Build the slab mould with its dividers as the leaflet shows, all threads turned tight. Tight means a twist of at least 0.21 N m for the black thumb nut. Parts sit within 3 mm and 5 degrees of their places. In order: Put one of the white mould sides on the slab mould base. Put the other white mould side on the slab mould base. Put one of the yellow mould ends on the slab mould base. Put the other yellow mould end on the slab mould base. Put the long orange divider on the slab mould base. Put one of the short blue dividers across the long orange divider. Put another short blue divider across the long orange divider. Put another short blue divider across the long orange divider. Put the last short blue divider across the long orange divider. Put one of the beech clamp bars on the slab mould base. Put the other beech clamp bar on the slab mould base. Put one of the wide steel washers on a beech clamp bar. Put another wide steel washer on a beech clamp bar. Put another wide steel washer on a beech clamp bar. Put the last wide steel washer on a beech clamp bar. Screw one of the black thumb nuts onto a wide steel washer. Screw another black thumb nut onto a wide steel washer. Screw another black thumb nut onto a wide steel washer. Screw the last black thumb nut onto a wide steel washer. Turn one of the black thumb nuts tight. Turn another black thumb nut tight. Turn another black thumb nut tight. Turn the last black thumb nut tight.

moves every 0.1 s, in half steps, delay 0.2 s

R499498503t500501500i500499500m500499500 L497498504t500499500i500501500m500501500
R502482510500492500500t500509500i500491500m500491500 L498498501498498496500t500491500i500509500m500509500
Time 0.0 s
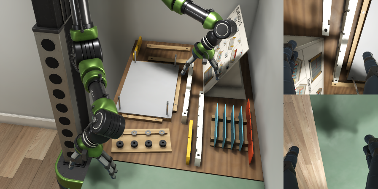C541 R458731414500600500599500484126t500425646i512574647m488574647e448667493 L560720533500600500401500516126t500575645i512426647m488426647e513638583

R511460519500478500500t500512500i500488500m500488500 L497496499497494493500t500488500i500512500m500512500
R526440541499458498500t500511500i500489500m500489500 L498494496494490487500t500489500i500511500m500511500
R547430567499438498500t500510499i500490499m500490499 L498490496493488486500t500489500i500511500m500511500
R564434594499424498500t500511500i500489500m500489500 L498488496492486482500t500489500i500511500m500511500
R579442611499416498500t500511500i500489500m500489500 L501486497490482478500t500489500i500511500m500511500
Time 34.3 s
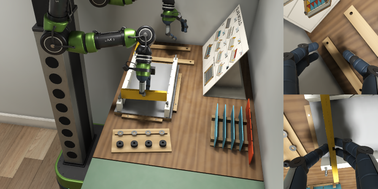C541 R499723506501600507516493598006t500490645i512512646m488513646e415668518 L544721622547588503429540443048t500533645i512468647m488468647e444670627

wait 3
R500500500
hold
hold
Rt500522489
hold
hold
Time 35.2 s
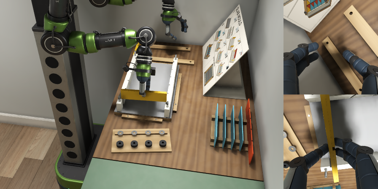C541 R499724506501600507516493598006t500490645i512512646m488513646e415668519 L544721622547588503429540443048t500533645i512468647m488468647e444670627

R498494496501502497500
R499488494502506495500
R499490494504506494500
R499498498502504495500
R498508501
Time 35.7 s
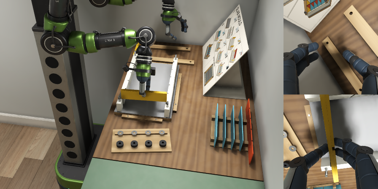C541 R499723506502600507517493598006t500490645i512512646m488513646e415668519 L544721622547588503429540443048t500533645i512468647m488468647e444670627

R498514501
R496512500
R494510501
R492504502
R494502501
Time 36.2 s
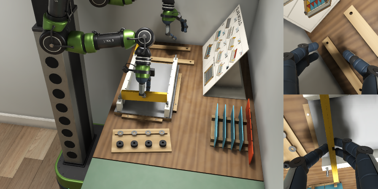C541 R500725505504600508518491598006t500490645i512512646m488513646e414668519 L544721622547588503429540443048t500533645i512468647m488468647e444670627

hold
hold
hold
R496500502498502501500
R496506502499502503500
R498514501
